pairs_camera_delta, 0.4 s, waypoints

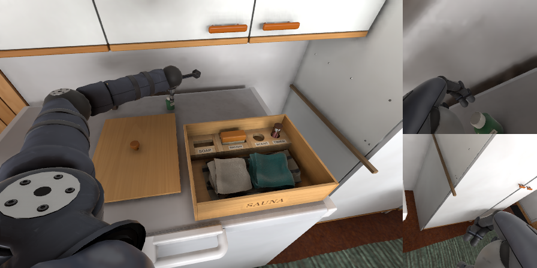R 468 186 254, 0 71 71, 60 -57 56, 32, tips 15 23 124, 24 70 125, 6 71 125, -10 40 66, -21 39 60. L -147 -180 836, -10 52 85, 38 81 -44, 53, tips 15 -13 125, 24 -81 126, 7 -81 126, -10 -40 66, -21 -39 59. Base. Head 37 45. Camera 545, 0 -71 -71

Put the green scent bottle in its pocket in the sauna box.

R: position x=+0 y=+0 z=+0 rotation rx=+0.2 ry=-0.2 rz=-0.3 grip=+1 thumb thumb_x=+0 thumb_y=+0 thumb_z=+0 index index_x=+0 index_y=+0 index_z=+0 middle middle_x=+0 middle_y=+0 middle_z=+0 ring ring_x=+0 ring_y=+0 ring_z=+0 little little_x=+0 little_y=+0 little_z=+0 | L: position x=+1 y=+15 z=+15 rotation rx=-0.5 ry=-0.3 rz=-0.4 grip=+1 thumb thumb_x=+0 thumb_y=+1 thumb_z=+0 index index_x=+0 index_y=-1 index_z=+0 middle middle_x=+0 middle_y=-1 middle_z=+0 ring ring_x=+0 ring_y=+0 ring_z=+0 little little_x=+0 little_y=+0 little_z=+0 | base forward=+0 left=+0 turn_left=+0.0 | head pan=-0.5 tilt=+0.0
